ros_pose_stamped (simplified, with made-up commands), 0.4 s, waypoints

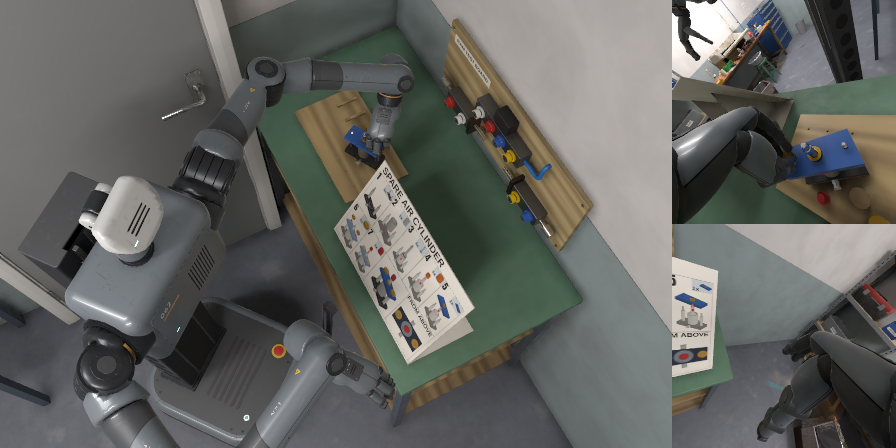R 505 0 296, 0 0 -100, 100 0 0, 96, tips 17 -13 122, 29 106 124, 6 107 125, -18 107 121. L 273 633 114, 1 2 -100, -13 99 1, 8, tips 21 -37 121, 25 -61 124, 6 -63 124, -14 -43 57. Camera 621 -265 1745, -20 35 -91, 91 41 -4
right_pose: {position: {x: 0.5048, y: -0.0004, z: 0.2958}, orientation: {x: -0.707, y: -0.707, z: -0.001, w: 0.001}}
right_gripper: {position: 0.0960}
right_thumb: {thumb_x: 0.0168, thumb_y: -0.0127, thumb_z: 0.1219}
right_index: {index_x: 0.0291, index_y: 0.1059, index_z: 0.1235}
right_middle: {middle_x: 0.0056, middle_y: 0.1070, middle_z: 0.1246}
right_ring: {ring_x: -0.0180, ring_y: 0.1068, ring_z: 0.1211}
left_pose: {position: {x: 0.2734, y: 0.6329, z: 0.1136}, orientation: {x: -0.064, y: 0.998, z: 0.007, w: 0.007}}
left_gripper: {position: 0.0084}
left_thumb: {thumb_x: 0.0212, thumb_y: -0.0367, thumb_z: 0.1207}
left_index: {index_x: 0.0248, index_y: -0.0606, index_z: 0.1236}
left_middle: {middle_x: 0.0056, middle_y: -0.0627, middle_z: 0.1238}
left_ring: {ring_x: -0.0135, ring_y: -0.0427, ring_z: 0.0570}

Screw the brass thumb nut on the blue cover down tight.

right_pose: {position: {x: 0.5055, y: 0.0024, z: 0.2957}, orientation: {x: -0.707, y: -0.707, z: 0.000, w: 0.000}}
left_pose: {position: {x: 0.2706, y: 0.6344, z: 0.1035}, orientation: {x: 0.042, y: 0.999, z: 0.005, w: 0.007}}
left_gripper: {position: 0.0000}
left_thumb: {thumb_x: 0.0187, thumb_y: -0.0488, thumb_z: 0.1168}
left_index: {index_x: 0.0238, index_y: -0.0516, index_z: 0.1206}
left_middle: {middle_x: 0.0056, middle_y: -0.0551, middle_z: 0.1208}
left_ring: {ring_x: -0.0134, ring_y: -0.0426, ring_z: 0.0573}
